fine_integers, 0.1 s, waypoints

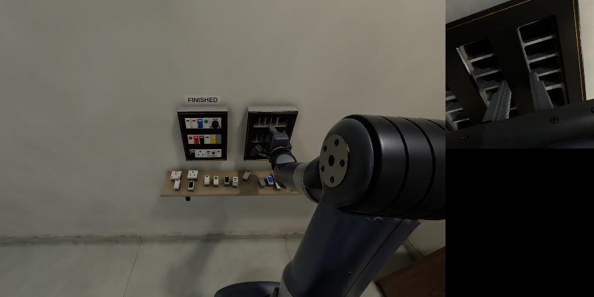R 589 -45 1073, 100 1 -1, 1 0 100, 28. Base. Camera 26 152 1459, 77 -1 -64, -2 -100 0
58851,-4494,107314,12076,12192,12076,2820,0,0,0

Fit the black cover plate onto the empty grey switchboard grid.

59261,-4487,107407,12094,12186,12062,1830,3,-18,-1
